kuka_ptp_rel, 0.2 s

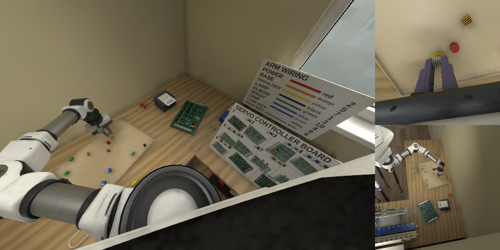R joints -73 94 109 83 83 72 134, 720 324 72, 0 0 -100, -62 79 0, 13. Torso joints 690. Base. Head -15 55. Camera 239 -19 691, 56 -15 -82, -26 -97 0

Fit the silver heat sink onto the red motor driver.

PTP_REL {A1 1.47, A2 1.22, A3 0.12, A4 7.46, A5 1.20, A6 -0.94, A7 -10.50}
GRIP(0.0)
